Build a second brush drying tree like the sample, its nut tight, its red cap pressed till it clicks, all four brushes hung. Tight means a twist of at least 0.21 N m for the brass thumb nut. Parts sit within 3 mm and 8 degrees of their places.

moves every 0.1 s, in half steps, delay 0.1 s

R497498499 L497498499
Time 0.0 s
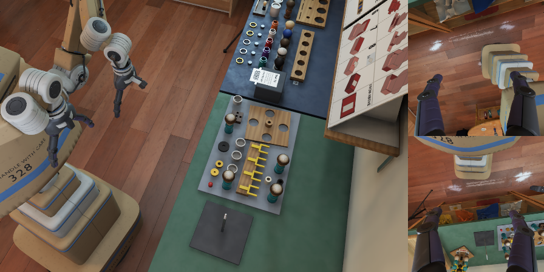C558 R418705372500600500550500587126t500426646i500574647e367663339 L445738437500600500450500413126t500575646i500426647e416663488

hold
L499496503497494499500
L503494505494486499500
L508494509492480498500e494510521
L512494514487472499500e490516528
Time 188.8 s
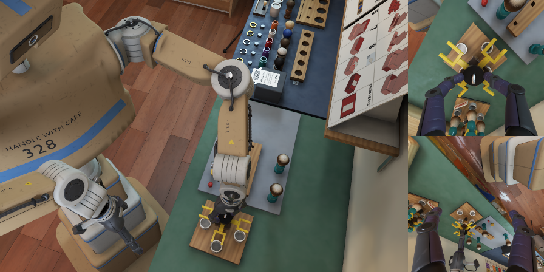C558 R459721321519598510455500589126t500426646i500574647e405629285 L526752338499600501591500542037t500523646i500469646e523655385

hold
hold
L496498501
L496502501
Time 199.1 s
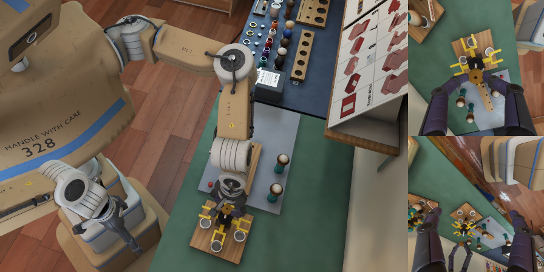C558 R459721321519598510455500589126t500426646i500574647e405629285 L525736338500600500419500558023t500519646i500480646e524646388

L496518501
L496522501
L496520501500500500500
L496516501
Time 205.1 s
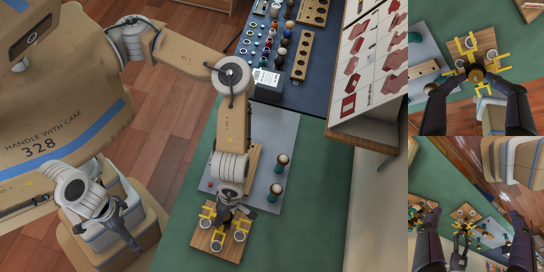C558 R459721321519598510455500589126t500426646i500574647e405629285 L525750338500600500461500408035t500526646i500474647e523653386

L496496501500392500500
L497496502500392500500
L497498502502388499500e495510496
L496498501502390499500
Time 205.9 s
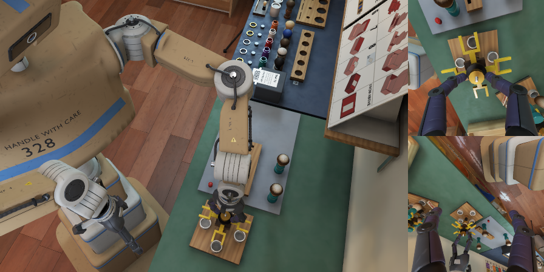C558 R459721321519598510455500589126t500426646i500574647e405629285 L525750338500600500596500471035t500526646i500474647e524657387

L497496499500390500500e497506492
L497498502500390500500e497500495
L497498502500392500500
L497496502500390500500e498502494
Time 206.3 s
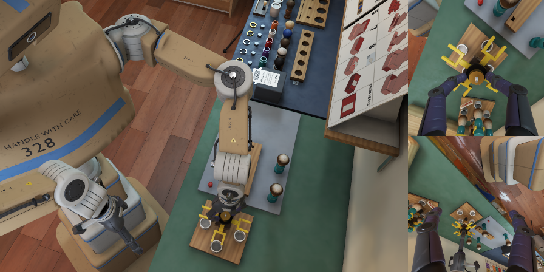C558 R459720321519598510455500589126t500426646i500574647e406628285 L525750338500600500586500551035t500526646i500474647e524657387

L497498502500390500500e497496492
L496496501500388500500
L496496501500392500500e497504492
L497498502500388500500e497500492
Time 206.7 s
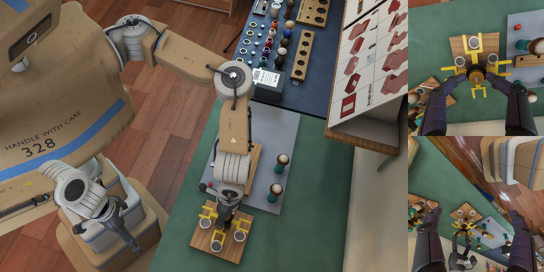C558 R459721321519598510455500589126t500426646i500574647e405628285 L525750338500600500519500598035t500526646i500474647e524657387

L498496501500390500500e497498492
L498496501500388500500e497500492
L497496502500392500500e498502497
L497496502500410500500
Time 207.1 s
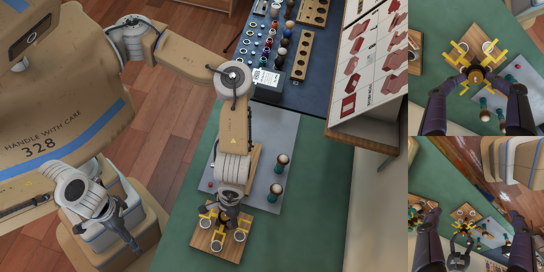C558 R459721321519598510455500589126t500426646i500574647e405628285 L525750338500600500441500581035t500526646i500474647e523657386

L497496502500428500500
L497498502500460500500
L497498502
hold
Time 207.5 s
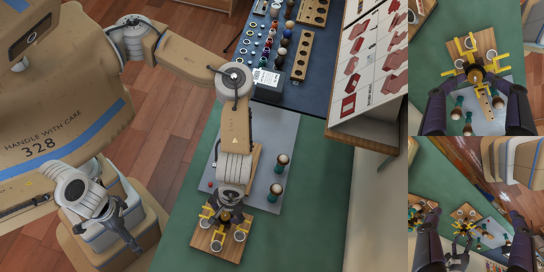C558 R459721321519598510455500589126t500426646i500574647e405628285 L525750338500600500417499556035t500526646i500474647e524659387

hold
L497496499t500495500i500505500
L497496499500504500500
L498496501500508500500t500495500i500505500
L498496501499512498500t500495500i500501500
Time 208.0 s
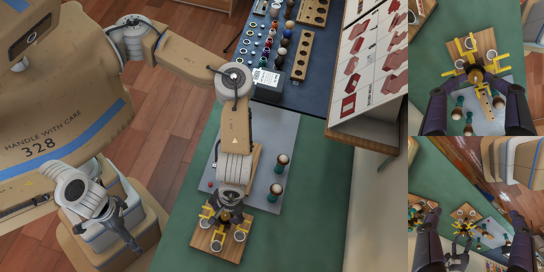C558 R459721321519598510455500589126t500426646i500574647e405628285 L525750338499600500420499559027t500522646i500478647e524659387

L497498502499522498500t500499500i500502500
L497498502500538500500t500496499i500507498
L498496501500562500500t500493497i500512496
L496496501500584500500i500512496e495484489
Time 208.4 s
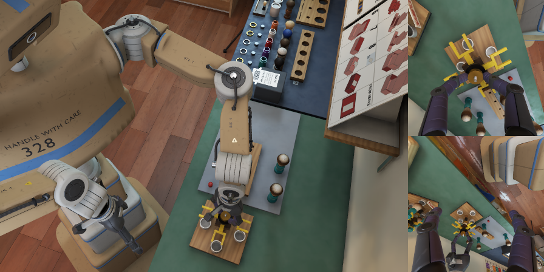C558 R459721321519598510455500589126t500426646i500574647e405628285 L525750338500600500447500585023t500520646i500480646e524658387

L496496501500602500500t500496498i500506498
L496496501500610500500t500496499i500508498
L496496501500614500500t500494498i500509497e494476487
L496496501500614500500t500493498i500510497
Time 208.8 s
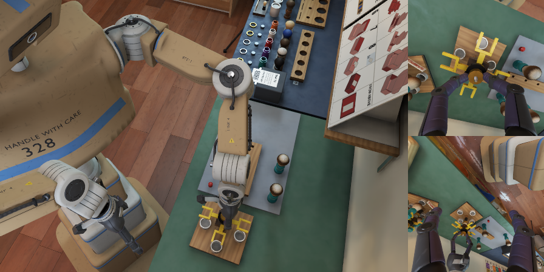C558 R459721321519598510455500589126t500426646i500574647e405628285 L525750338500600500527500596024t500520646i500480646e523653385

L496496501500616500500t500492497i500511496
L497496502500618500500i500512496
L497496502500618500500e496498493
L497496502499614498500e499506498
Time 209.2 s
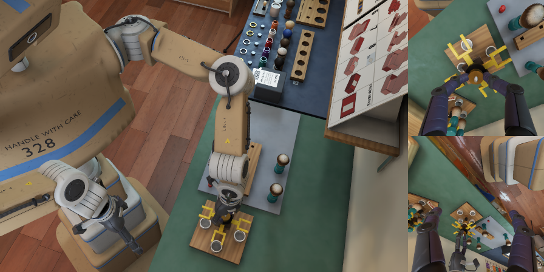C558 R459721321519598510455500589126t500426646i500574647e405628285 L525750338500600500592500540023t500520646i500480646e522650384

L497496502499614498500e499506498
L497496502500618500500
L497496502500616500500e497502495
L497496502499618498500
